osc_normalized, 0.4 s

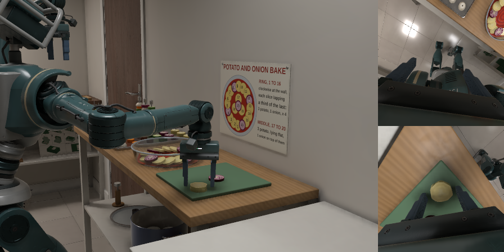R 311 -548 36, -1 1 -100, -66 75 1, 66. L 252 142 389, 0 0 -100, 0 -100 0, 110. Base. Camera -504 -1318 420, 70 69 -19, 70 -71 0

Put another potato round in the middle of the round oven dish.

[-0.001, 0.000, 0.004, 0.000, 0.000, 0.000, 0.18, 0.000, 0.000, 0.000, 0.000, 0.000, 0.000, -1.00, 0.000, 0.000, 0.000]
